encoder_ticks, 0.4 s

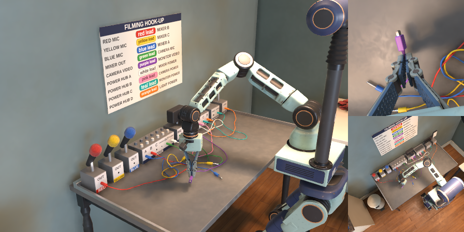R joints -1 56 61 99 -54 61 -35, 401 348 61, -3 1 -100, 90 44 -3, 2. Torso joints 333. Base. Camera -370 1453 899, 57 -73 -39, -79 -61 -3
2032,2690,2741,3169,1433,2743,1646,2,333,0,0,2048

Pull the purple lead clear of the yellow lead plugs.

2003,2754,2717,3008,1581,2856,1755,0,334,0,0,2048
